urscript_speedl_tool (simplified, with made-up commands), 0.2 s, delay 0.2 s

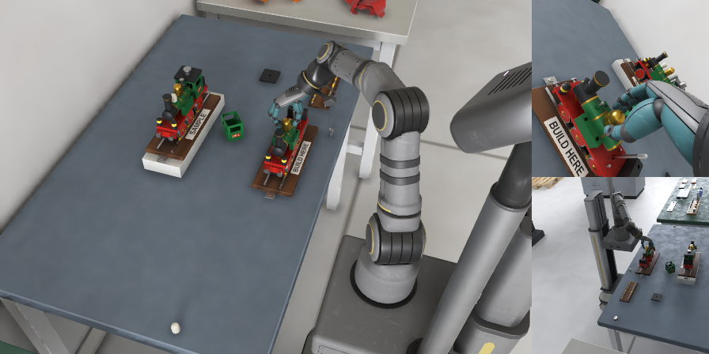R 45 925 1037, 0 100 0, -100 0 0, 28, tips 12 19 104, 20 59 105, 6 60 105. Base. Camera 1061, -1 74 68, 100 1 0

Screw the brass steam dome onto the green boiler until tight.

speedl(in_tool([0.000, 0.001, 0.002, 0.00, 0.00, 0.12]), a=5)
rq_move(203)
set_thumb([0.005, -0.013, 0.001])
set_index([0.000, -0.017, 0.000])
set_middle([0.000, -0.016, 0.000])
set_base([0.000, 0.000, 0.00])
